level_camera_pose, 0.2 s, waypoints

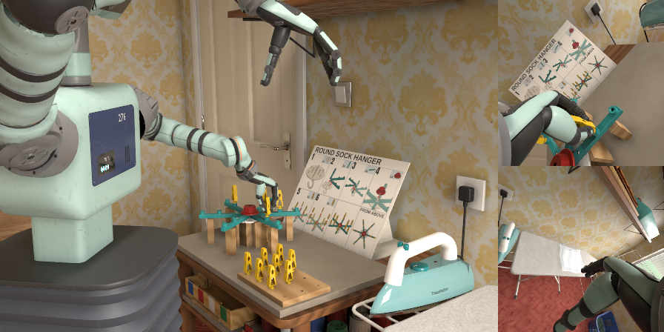R 72 29 759, 0 100 0, 98 0 -20, 81, tips 13 -10 103, 18 89 104, 3 90 105. L 41 418 1422, 2 100 0, -86 2 -51, 6, tips 13 -29 104, 17 -48 105, 4 -47 105. Base. Camera 567, -1 20 98, 100 3 0
R518507440500600500598500480081t500500500i500500500m500500500 L510605606502600500414502449006t500500500i500500500m500500500 B500500500

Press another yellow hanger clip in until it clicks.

L510607605502600500414501449000t501485495i500510496m500506498
